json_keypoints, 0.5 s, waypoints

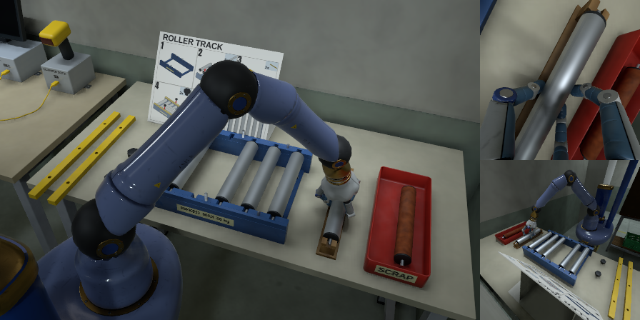R 487 -407 40, 35 -19 -92, 0 -98 20, 39, tips 0 -34 147, 20 15 144, -19 13 144. Base. Camera -332 -387 841, 72 24 -65, 33 -94 2
{"arm": {"points": [446.0, -383.9, 150.2, 487.6, -378.4, 34.0, 487.3, -435.7, 46.0], "thumb": [0.0, -34.2, 147.0], "index": [19.6, 14.9, 144.2], "middle": [-18.7, 13.5, 144.1]}, "base": [0.0, 0.0, 0.000]}

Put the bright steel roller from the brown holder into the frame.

{"arm": {"points": [446.1, -383.7, 157.8, 487.5, -385.4, 43.0, 487.3, -428.3, 52.0], "thumb": [0.0, -14.5, 140.7], "index": [15.7, 1.8, 140.2], "middle": [-13.7, 1.3, 140.1]}, "base": [0.0, -0.1, 0.000]}
